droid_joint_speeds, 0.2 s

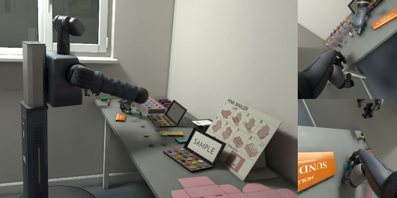R joints 72 15 -91 81 85 -41 -45, 537 102 -3, 29 9 -95, -18 98 3, 13, tips 17 26 106, 18 65 107, 6 43 72, -10 40 64, -22 39 58. L joints -8 33 24 139 51 -95 -5, 383 323 80, 4 2 -100, -94 34 -3, 22, tips 16 -21 106, 17 -72 108, 6 -43 74, -9 -40 66, -21 -39 59. Torso joints 597. Base. Camera -599 -1757 659, 56 79 -24, 82 -56 6

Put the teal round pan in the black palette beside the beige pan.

[0.00, 0.00, 0.00, -0.01, 0.00, 0.00, -0.01, 0.88, 0.000, 0.000, 0.000, 0.000, 0.000, 0.000, 0.000, 0.000, 0.000, -0.003, 0.005, -0.001, 0.000, 0.000, 0.000, 0.00, 0.00, 0.00, 0.00, 0.00, 0.00, 0.00, 0.77, 0.000, 0.000, 0.000, 0.000, 0.000, 0.000, 0.000, 0.000, 0.000, 0.000, 0.000, 0.000, 0.000, 0.000, 0.000, 0.000, 0.000, 0.000, 0.00]
